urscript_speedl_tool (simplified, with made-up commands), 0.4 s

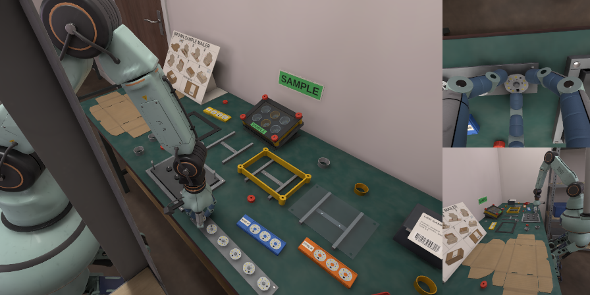R -90 674 454, 1 100 0, -12 0 99, 28, tips 0 -21 146, 19 11 147, -19 11 147. Base. Camera 694, -2 65 76, 100 4 0

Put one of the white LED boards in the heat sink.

speedl(in_tool([0.000, 0.000, -0.029, 0.00, 0.00, 0.00]), a=5)
rq_move(233)
set_thumb([0.000, 0.000, 0.000])
set_index([0.000, 0.000, 0.000])
set_middle([0.000, 0.000, 0.000])
set_base([0.000, 0.000, 0.000])
